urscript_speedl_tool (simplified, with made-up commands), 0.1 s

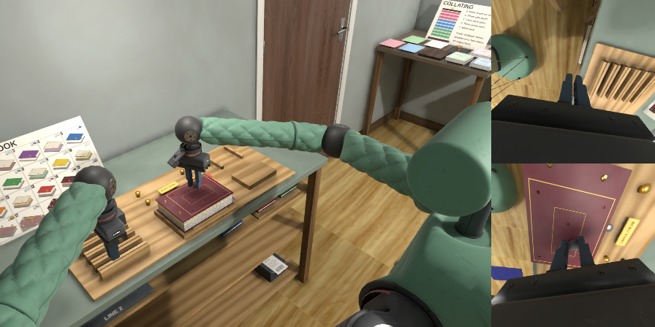R -177 817 1081, 1 100 0, -93 1 36, 20. L -328 729 685, 0 100 1, -70 -1 72, 6. Base. Camera 1733, 0 56 83, 100 1 0

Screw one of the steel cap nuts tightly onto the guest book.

right: speedl(in_tool([0.161, 0.156, 0.001, 0.00, 0.01, -0.69]), a=5)
right: rq_move(255)
left: speedl(in_tool([0.002, -0.003, -0.001, 0.00, 0.00, 0.00]), a=5)
left: rq_move(237)
set_base([0.000, 0.000, 0.00])
